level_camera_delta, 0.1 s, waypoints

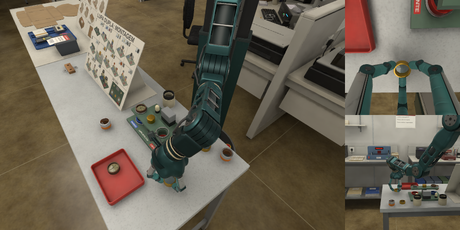R -1 557 259, 0 100 0, 99 0 11, 34, tips 0 -26 152, 21 12 152, -22 13 152. Base. Camera 588, 1 73 69, 100 -1 0

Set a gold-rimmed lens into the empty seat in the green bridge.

R500448520499501500486t500508497i490495496m510495496 B500500500
